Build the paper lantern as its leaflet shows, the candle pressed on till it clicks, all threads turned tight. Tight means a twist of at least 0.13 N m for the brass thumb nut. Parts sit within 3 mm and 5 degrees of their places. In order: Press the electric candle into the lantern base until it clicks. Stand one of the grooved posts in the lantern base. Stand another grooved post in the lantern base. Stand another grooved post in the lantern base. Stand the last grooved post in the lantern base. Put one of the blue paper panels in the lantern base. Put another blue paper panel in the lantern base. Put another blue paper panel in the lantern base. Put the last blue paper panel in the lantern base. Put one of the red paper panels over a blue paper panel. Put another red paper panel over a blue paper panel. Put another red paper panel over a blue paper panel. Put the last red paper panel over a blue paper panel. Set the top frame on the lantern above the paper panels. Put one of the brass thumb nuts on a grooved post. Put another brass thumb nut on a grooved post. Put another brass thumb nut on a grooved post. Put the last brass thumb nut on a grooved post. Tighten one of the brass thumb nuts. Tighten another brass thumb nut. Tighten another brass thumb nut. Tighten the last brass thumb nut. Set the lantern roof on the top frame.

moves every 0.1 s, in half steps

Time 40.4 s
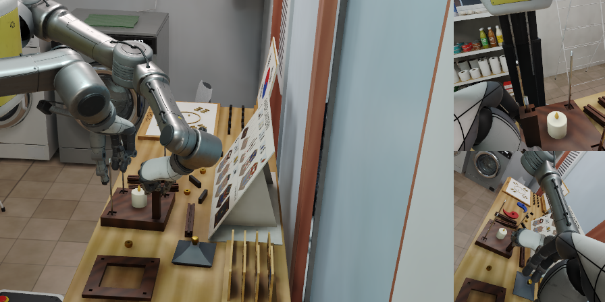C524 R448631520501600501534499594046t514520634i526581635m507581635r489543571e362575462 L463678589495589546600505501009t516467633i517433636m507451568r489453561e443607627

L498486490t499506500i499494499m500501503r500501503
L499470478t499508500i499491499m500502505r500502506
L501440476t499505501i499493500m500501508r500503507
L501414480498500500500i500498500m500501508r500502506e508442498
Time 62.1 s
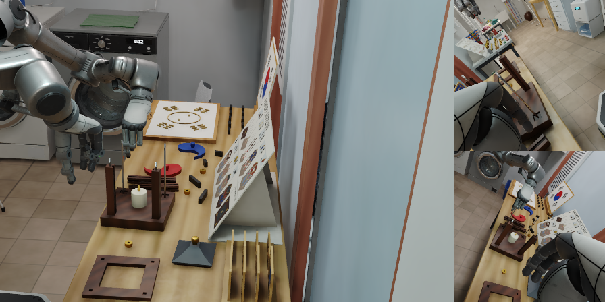C524 R432631519501600501535499594046t514520634i526581635m507581635r489543571e345575461 L437680648496600499504501600018t515473634i516426635m507453580r489457571e389645738

L503594530502498490500
L501576518
L500550506502500496500
L500526502
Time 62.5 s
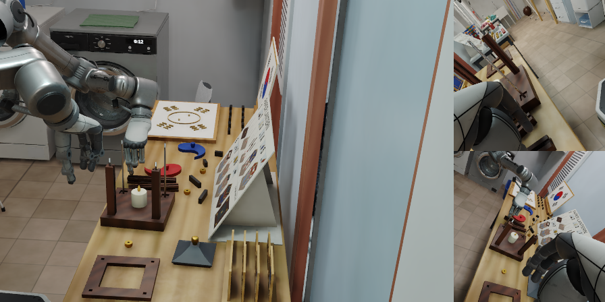C524 R432631519501600500535499594046t514520634i526581635m507581635r489543571e345575461 L438694651499600500503500600018t515473634i516426635m507453580r489457571e382651738

hold
hold
L498500500
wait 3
L500500498
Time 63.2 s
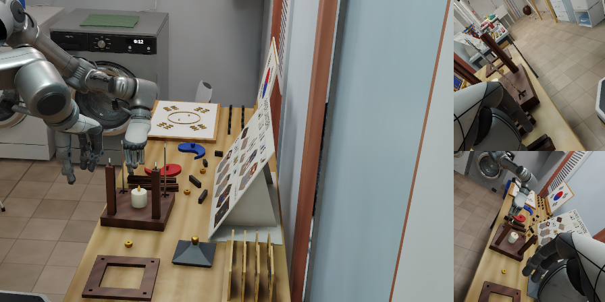C524 R432631519501600501535499594046t514520634i526581635m507581635r489543571e346575461 L438694651500600500503500600018t515473634i516426635m507453580r489457571e381651738

hold
hold
hold
L498518500
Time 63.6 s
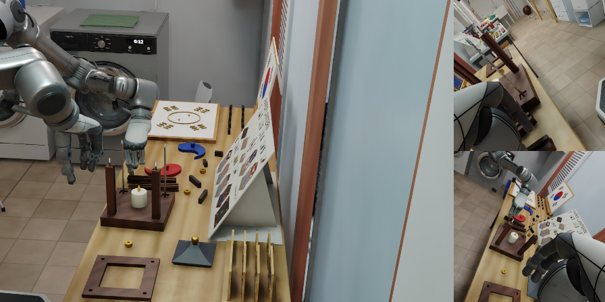C524 R432631519501600501535499594046t514520634i526581635m507581635r489543571e346575461 L439695651500600500503500600018t515473634i516426635m507453580r489457571e382651738

L498532498498500500500
L498536498
L498534500
L498522500
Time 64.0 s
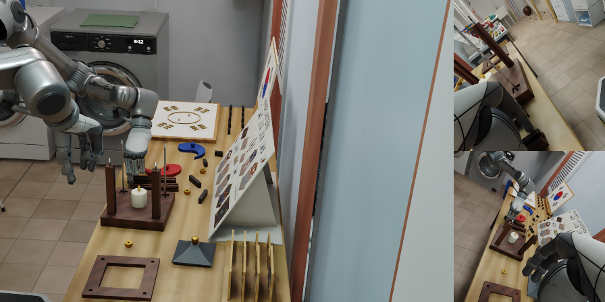C524 R432631519501600501535499594046t514520634i526581635m507581635r489543571e345575461 L438702651500600499503501600018t515473634i516426635m507453580r489457571e380653736

hold
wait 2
Lt501496500i500503500
Lt501494500i500504500
Li500504500
